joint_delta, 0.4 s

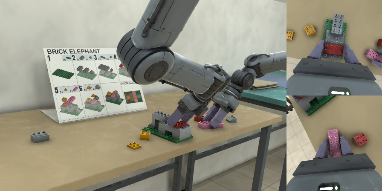R joints 7 42 -20 80 -62 -9 -170, 430 -281 24, 21 56 -80, 94 -35 0, 40. L joints 35 6 -92 84 17 -81 -100, 423 -87 63, 61 5 -79, 8 -100 0, 63. Torso joints 488. Base. Camera -228 649 367, 73 -64 -23, -65 -76 6

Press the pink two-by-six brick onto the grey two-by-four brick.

R500500500500500500500460 L502502502508499493499516
